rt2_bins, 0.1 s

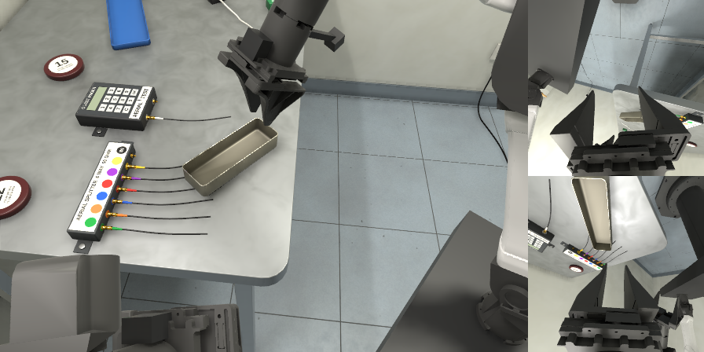R 473 -288 157, 15 50 -85, -98 18 -7, 30. L 272 23 119, -1 -54 -84, 74 56 -37, 75. Camera 201 34 559, 39 -46 -80, -76 -65 1

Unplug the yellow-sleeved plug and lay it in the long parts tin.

0 134 129 125 127 127 136 153 128 128 128 128 128 128 0
